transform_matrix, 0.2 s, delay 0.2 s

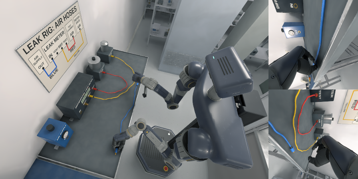R 415 -306 111, 0 -76 -65, 100 0 0, 14, tips 15 26 124, 15 68 125, 6 43 74, -10 41 66, -21 39 59. L 418 245 14, -1 77 -64, -100 -1 0, 1, tips 15 -35 124, 16 -58 126, 6 -44 67, -10 -41 58, -21 -40 53. Base. Camera 341 411 943, 7 -58 -81, -97 -24 9
right matrix: -0.004 1.000 0.003 0.415 0.647 0.004 -0.762 -0.306 -0.762 -0.001 -0.647 0.111; gripper: 0.014; thumb: 0.015 0.026 0.124; index: 0.015 0.068 0.125; middle: 0.006 0.043 0.074; ring: -0.010 0.041 0.066; little: -0.021 0.039 0.059
left matrix: 0.011 -1.000 -0.007 0.418 -0.643 -0.013 0.765 0.245 -0.766 -0.004 -0.643 0.014; gripper: 0.001; thumb: 0.015 -0.035 0.124; index: 0.016 -0.058 0.126; middle: 0.006 -0.044 0.067; ring: -0.010 -0.041 0.058; little: -0.021 -0.040 0.053
base: 0.000 0.000 0.000

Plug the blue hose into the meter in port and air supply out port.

right matrix: 0.016 1.000 -0.015 0.414 0.643 -0.022 -0.766 -0.272 -0.766 0.002 -0.643 0.111; index: 0.014 0.068 0.125; middle: 0.006 0.043 0.073; ring: -0.010 0.041 0.065
left matrix: 0.012 -1.000 -0.006 0.418 -0.644 -0.013 0.765 0.271 -0.765 -0.005 -0.644 0.043; gripper: 0.000; thumb: 0.016 -0.048 0.120; index: 0.018 -0.044 0.121; middle: 0.006 -0.044 0.064; ring: -0.010 -0.042 0.056; little: -0.021 -0.041 0.051
